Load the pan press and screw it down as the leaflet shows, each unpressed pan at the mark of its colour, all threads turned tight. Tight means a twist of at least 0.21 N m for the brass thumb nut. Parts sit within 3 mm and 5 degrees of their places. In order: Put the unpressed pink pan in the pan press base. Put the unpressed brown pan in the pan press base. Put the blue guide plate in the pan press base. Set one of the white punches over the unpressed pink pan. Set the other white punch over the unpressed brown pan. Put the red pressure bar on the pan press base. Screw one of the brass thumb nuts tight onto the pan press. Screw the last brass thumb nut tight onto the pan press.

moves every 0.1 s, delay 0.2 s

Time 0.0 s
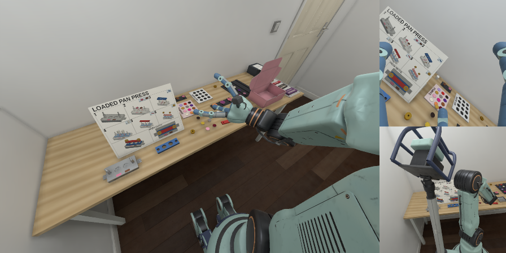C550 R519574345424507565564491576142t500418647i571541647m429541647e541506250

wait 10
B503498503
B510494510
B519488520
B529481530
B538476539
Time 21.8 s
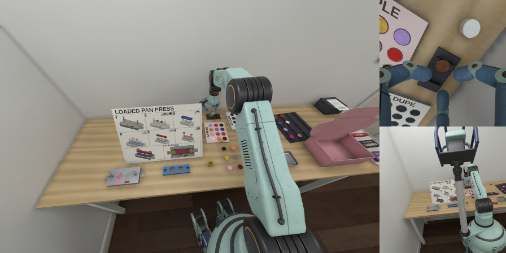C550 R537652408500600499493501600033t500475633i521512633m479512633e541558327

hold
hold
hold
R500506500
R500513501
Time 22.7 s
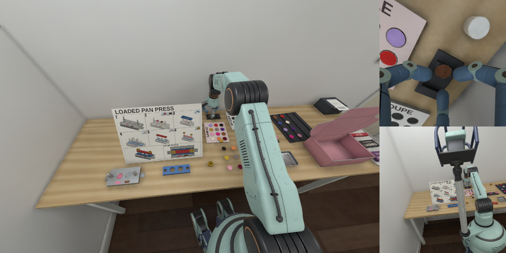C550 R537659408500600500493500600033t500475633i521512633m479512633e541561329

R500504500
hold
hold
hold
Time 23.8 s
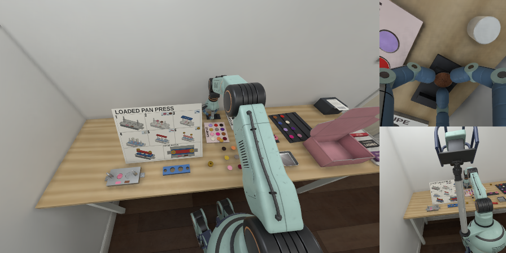C550 R537661408500600500493500600022t500481633i516509633m483510633e541562329

R500501500t500500499i498499499m502499499
Rt500502497i495498496m505497496
Rt500503497i494497495
Ri495498496
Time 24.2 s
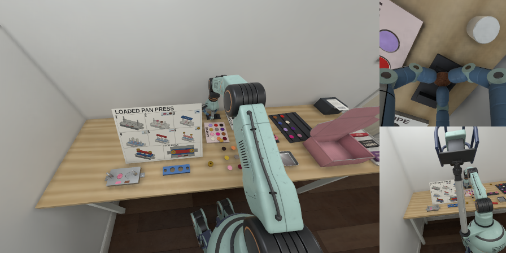C550 R537661409500600500493500600019t500481633i515508633m484509633e541562329

hold
hold
R500496500t500503498
R500491500
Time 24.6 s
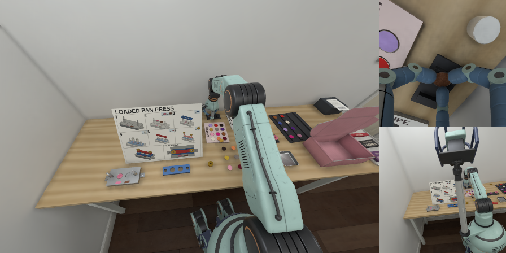C550 R537661409500600500493500600020t500481633i515508633m484509633e541562329

R497485498
R493479496
R485470492
R478462488
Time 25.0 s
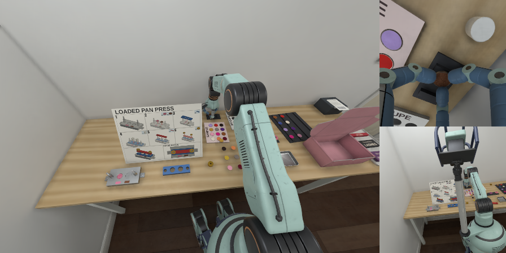C550 R535655408500600500493500600020t500481633i515508633m484509633e540559327

R473457486500499500500
R471456484
R472457485500499500500
R473456486
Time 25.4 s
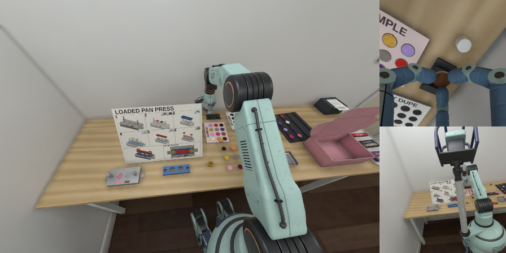C550 R526640403500600501493499600020t500481633i515508633m484509633e536547320

R472456486499499501500
R472455487
R474456487499499500500
R473454486500498500500
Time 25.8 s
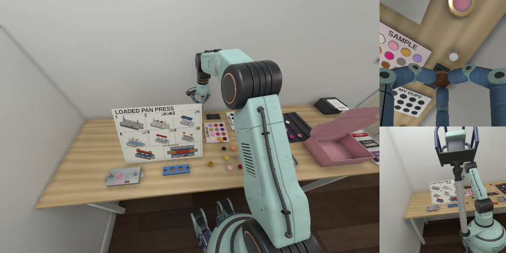C550 R512618396500600500491500600020t500481633i515508633m484509633e532538313

R473455486500498500500
R473457484
R471458481499499500500
R470462477499498500500i496497497
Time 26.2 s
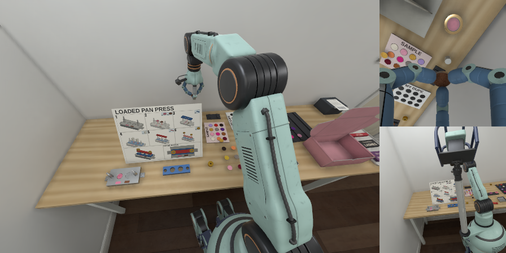C550 R502601391500600501489499599020t500481633i515508633m484509633e528534307

R469468471
R468477466500499500500
R468487461500498500500
R468496458
